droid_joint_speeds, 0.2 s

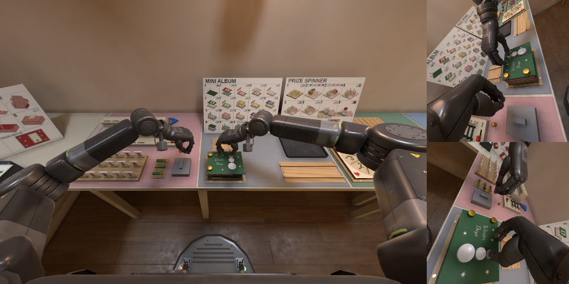R joints 83 37 -98 96 89 -42 -12, 476 -59 87, 0 0 -100, 37 93 0, 29, tips 15 24 124, 24 68 125, 6 68 125, -10 40 66, -22 39 60. L joints 58 45 -60 105 74 -63 -9, 464 117 115, 0 0 -100, -50 87 0, 0, tips 15 -42 124, 24 -51 125, 6 -50 125, -10 -41 60, -22 -41 55. Torso joints 313. Base. Head 0 47. Camera 84 0 602, 66 0 -75, 0 -100 0

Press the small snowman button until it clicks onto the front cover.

[0.02, 0.01, 0.01, 0.01, 0.02, -0.02, -0.01, 0.71, -0.002, 0.005, 0.000, 0.000, 0.000, 0.000, 0.000, 0.000, 0.000, 0.000, 0.000, 0.000, 0.000, 0.000, 0.000, 0.00, 0.00, 0.00, 0.00, 0.00, 0.00, 0.00, 1.00, 0.000, 0.000, 0.000, 0.000, 0.000, 0.000, 0.000, 0.000, 0.000, 0.000, 0.000, 0.000, 0.000, 0.000, 0.000, 0.000, 0.000, 0.000, 0.00, 0.00, 0.00]
